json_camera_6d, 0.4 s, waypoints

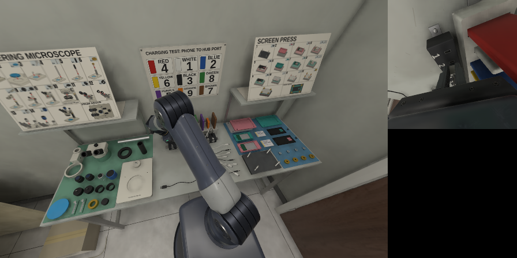R -125 67 864, 38 44 81, -21 -81 54, 15. Base. Head -12 48. Camera 762, 0 -67 -74
{"arm": {"position": [-0.125, 0.067, 0.864], "rotation": [-0.901, 0.378, 0.215, -0.213, -0.815, 0.539], "gripper": 0.015}, "base": [0.000, 0.000, 0.000], "head": [-0.210, 0.839]}

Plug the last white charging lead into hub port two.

{"arm": {"position": [-0.125, 0.079, 0.877], "rotation": [-0.902, 0.376, 0.211, -0.213, -0.814, 0.540], "gripper": 0.000}, "base": [0.000, 0.000, 0.000], "head": [-0.211, 0.839]}
